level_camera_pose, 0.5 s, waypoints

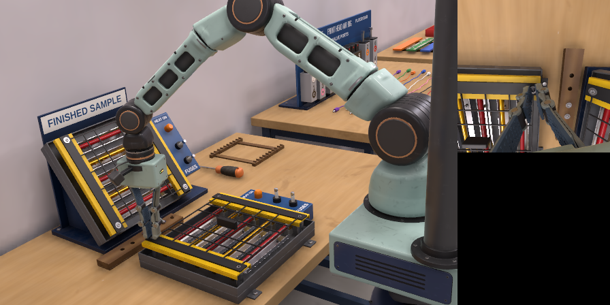R -234 624 1169, 0 100 1, -94 0 34, 10. Base. Camera 714, -3 36 93, 100 8 0
R441656542500600501406500534010 B500500500

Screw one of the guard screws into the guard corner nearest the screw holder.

R441658542499600500478500597000
